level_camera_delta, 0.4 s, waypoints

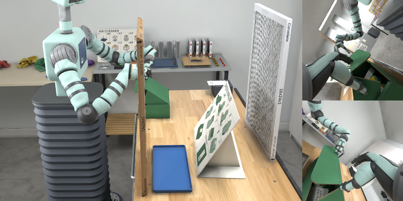R -39 665 1844, 26 87 42, 39 -49 78, 65, tips 13 1 105, 17 79 106, 3 79 105. L -35 717 2025, 13 86 -49, 22 46 86, 80, tips 12 7 104, 17 -85 105, 4 -87 105. Base. Camera 1821, -1 39 92, 100 2 0

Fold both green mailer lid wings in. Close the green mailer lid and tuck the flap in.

R495496512496527516484t500514500i500492500m500494499 L501501500501500500499t500499500i500500500m499504501 B500500500
